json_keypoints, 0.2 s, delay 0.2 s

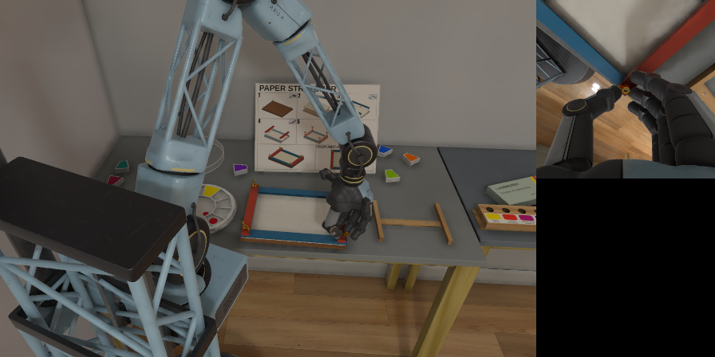R 447 -271 68, 1 1 -100, 85 -52 0, 12, tips 0 -19 176, 30 16 178, 0 17 178, -30 16 178. Base. Camera -348 -398 864, 72 31 -62, 40 -92 0
{"arm": {"points": [446.4, -272.1, 187.5, 433.3, -262.7, 67.5, 461.0, -279.7, 67.5], "thumb": [0.0, -18.7, 175.9], "index": [30.3, 16.0, 178.1], "middle": [0.0, 17.1, 178.4], "ring": [-30.3, 15.7, 178.0]}, "base": [0.0, 0.0, 0.000]}

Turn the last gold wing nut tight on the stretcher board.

{"arm": {"points": [445.5, -271.3, 186.4, 443.3, -256.7, 66.4, 448.6, -285.5, 66.4], "thumb": [0.0, -18.6, 175.7], "index": [30.3, 16.5, 177.7], "middle": [0.0, 15.1, 178.2], "ring": [-30.3, 16.0, 178.1]}, "base": [0.1, 0.0, 0.000]}
